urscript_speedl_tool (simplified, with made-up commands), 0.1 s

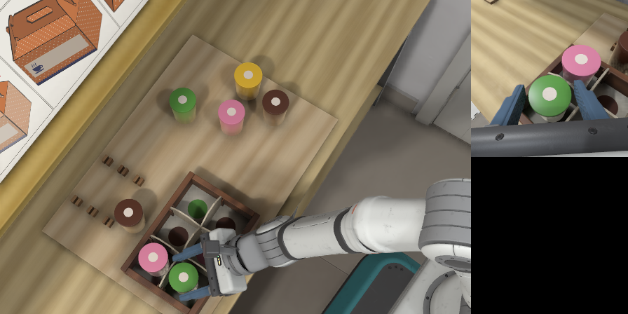R -94 1231 209, -76 63 -16, -20 -1 98, 62. Base. Camera 1334, 0 94 34, 100 0 0

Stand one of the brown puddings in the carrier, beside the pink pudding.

speedl(in_tool([0.100, 0.045, -0.065, 0.00, 0.00, 0.00]), a=5)
rq_move(80)
set_base([0.000, 0.000, 0.00])
